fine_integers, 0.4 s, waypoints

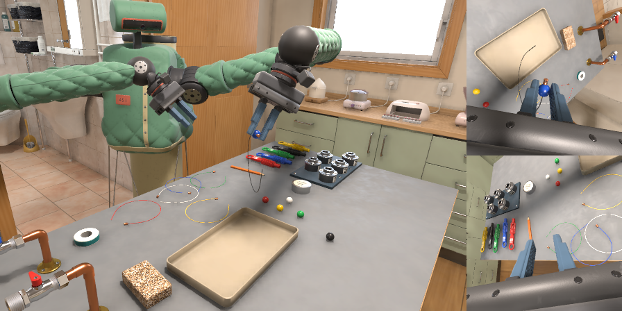R 468 293 210, 6 72 -69, 83 -42 -37, 30. L 762 497 265, 30 -39 -87, 12 -89 44, 19. Camera 1426 464 459, -94 -3 -35, -4 100 4
46781,29315,20966,-21343,-11013,-5411,2999,76245,49710,26478,26704,2508,3715,1862

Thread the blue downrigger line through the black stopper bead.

46805,29084,20873,-21938,-11305,-5014,2999,78952,52767,17297,31261,2061,2450,21
